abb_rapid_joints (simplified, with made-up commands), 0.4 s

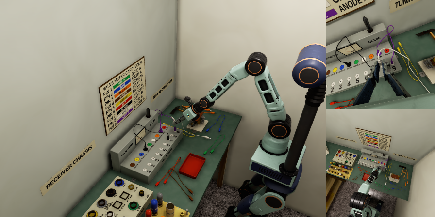R joints -11 24 -1 123 18 -9 -9, 604 84 184, 66 6 -75, 3 -100 -5, 11. Torso joints 379. Base. Camera -104 1265 1226, 47 -68 -56, -83 -56 0
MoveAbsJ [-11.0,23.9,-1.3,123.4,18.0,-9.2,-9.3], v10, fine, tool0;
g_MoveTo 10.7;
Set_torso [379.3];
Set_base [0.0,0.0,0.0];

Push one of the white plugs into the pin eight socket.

MoveAbsJ [-7.4,33.5,3.5,123.6,11.9,-22.5,-9.4], v150, fine, tool0;
g_MoveTo 0.0;
